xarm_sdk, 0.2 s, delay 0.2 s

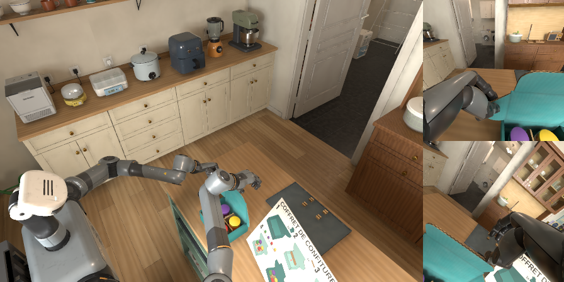R 705 -97 293, 25 -2 -97, 97 -5 25, 33, tips 16 23 123, 26 73 124, 6 73 124, -15 73 121. L 688 74 189, 18 -55 -82, -95 -32 0, 0, tips 16 -37 123, 24 -50 124, 6 -53 123, -13 -53 122. Base. Camera 212 -571 1162, 43 61 -66, 79 -61 -5
right.set_servo_cartesian([705.5, -97.3, 293.3, 165.6, 0.2, 86.8])
right.set_gripper_position(295)
right.move_thumb(16.0, 23.2, 122.8)
right.move_index(25.9, 72.8, 124.4)
right.move_middle(5.6, 73.3, 124.4)
right.move_ring(-14.9, 73.1, 120.6)
left.set_servo_cartesian([687.9, 74.5, 188.7, 179.9, -35.2, -71.3])
left.set_gripper_position(0)
left.move_thumb(15.9, -37.2, 123.2)
left.move_index(23.8, -50.4, 124.2)
left.move_middle(5.6, -52.5, 123.1)
left.move_ring(-13.1, -52.8, 121.5)
base.move(0.0, 0.0, 0.0)

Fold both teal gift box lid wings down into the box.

right.set_servo_cartesian([670.3, -95.5, 275.6, 150.6, -0.2, 86.8])
right.set_gripper_position(341)
right.move_thumb(17.2, 18.6, 124.1)
right.move_index(26.1, 72.9, 124.5)
right.move_middle(5.6, 73.7, 124.7)
right.move_ring(-14.9, 72.8, 120.5)
left.set_servo_cartesian([689.3, 74.0, 189.1, 179.7, -35.1, -71.1])
left.move_thumb(19.5, -61.4, 113.0)
left.move_index(22.9, -39.4, 119.4)
left.move_middle(5.6, -48.3, 120.8)
left.move_ring(-12.0, -43.9, 117.3)
